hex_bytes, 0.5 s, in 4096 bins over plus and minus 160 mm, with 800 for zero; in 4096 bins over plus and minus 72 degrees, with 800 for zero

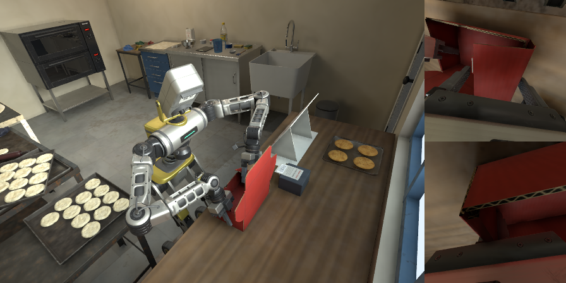R 4 842 607, 33 91 -24, 58 0 82, 9. L 111 772 788, -12 89 -44, 59 42 69, 105. Base. Camera 865, -5 57 82, 100 9 0

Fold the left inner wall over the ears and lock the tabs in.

800800800800800800FFF7FB81A6F7A1181A7F1010800800800
